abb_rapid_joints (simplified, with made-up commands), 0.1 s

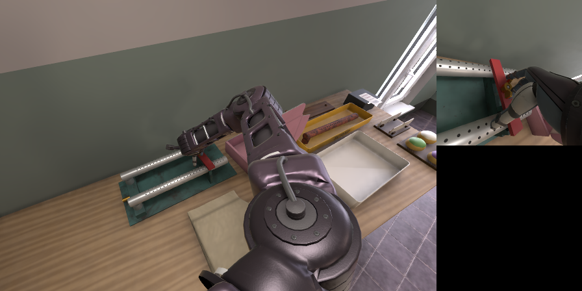R joints 71 59 -116 79 40 -58 122, 472 -450 137, 1 -1 -100, 38 -93 2, 65, tips 13 -10 103, 28 87 105, 3 48 105, -12 107 94, -28 97 79. Torso joints 936. Base. Head -54 48. Camera 94 -70 774, 40 -54 -74, -81 -59 0
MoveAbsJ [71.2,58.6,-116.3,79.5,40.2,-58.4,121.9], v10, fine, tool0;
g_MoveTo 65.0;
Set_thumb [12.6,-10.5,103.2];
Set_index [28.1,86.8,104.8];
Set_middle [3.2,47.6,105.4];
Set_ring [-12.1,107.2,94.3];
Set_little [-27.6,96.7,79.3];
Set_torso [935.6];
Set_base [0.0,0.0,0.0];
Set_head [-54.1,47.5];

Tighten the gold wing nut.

MoveAbsJ [72.6,60.8,-118.6,81.6,36.6,-52.5,117.3], v100, fine, tool0;
g_MoveTo 50.0;
Set_thumb [12.7,-10.2,103.4];
Set_index [17.6,96.1,100.9];
Set_middle [4.3,31.4,96.1];
Set_ring [-12.1,107.0,94.5];
Set_little [-27.5,96.8,79.1];
